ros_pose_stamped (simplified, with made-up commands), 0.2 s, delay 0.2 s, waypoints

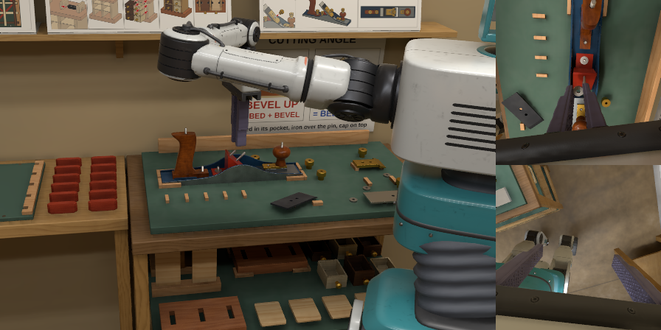R 269 -200 302, 0 0 -100, 0 -100 0, 128. L 318 521 125, 0 0 -100, 78 62 0, 17. Base. Camera -977 162 682, 88 23 -42, 27 -96 4
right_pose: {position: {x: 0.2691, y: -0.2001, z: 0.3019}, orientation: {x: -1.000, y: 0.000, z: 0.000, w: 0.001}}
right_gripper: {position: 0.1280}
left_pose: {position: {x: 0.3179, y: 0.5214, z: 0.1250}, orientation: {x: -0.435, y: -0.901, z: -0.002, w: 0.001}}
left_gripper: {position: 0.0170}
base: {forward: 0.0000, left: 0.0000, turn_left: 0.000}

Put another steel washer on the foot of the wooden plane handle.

right_pose: {position: {x: 0.2698, y: -0.2000, z: 0.3018}, orientation: {x: -1.000, y: 0.000, z: 0.000, w: 0.000}}
left_pose: {position: {x: 0.2947, y: 0.5923, z: 0.0853}, orientation: {x: -0.432, y: -0.902, z: -0.004, w: 0.003}}
left_gripper: {position: 0.0000}
base: {forward: -0.0002, left: -0.0001, turn_left: 0.000}
